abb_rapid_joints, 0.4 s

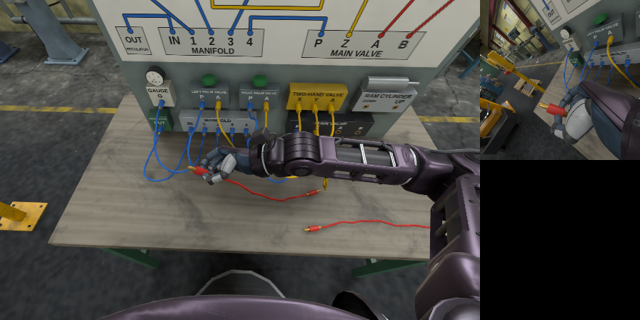R joints 65 44 -84 131 64 -30 102, 333 87 1070, -50 81 -29, 85 39 -36, 3, tips 14 27 90, 15 48 91, 5 38 52, -9 35 47, -18 35 42. Torso joints 735. Base. Head 2 56. Camera 122 0 1444, 56 2 -83, 3 -100 0
MoveAbsJ [64.9,44.0,-84.3,131.0,64.2,-29.7,102.0], vmax, fine, tool0;
g_MoveTo 3.3;
Set_thumb [13.7,27.3,90.2];
Set_index [15.3,48.4,91.5];
Set_middle [5.4,38.0,52.2];
Set_ring [-8.7,35.3,47.1];
Set_little [-18.3,35.4,42.5];
Set_torso [735.0];
Set_base [0.0,0.0,0.0];
Set_head [1.6,56.0];

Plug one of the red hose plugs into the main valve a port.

MoveAbsJ [71.5,40.9,-78.9,128.6,96.8,-24.4,91.5], vmax, fine, tool0;
g_MoveTo 0.0;
Set_thumb [18.2,52.2,74.1];
Set_index [21.5,25.3,73.3];
Set_middle [5.4,38.1,52.1];
Set_ring [-8.8,35.5,47.1];
Set_little [-18.0,35.4,42.3];
Set_base [0.1,-0.2,0.0];
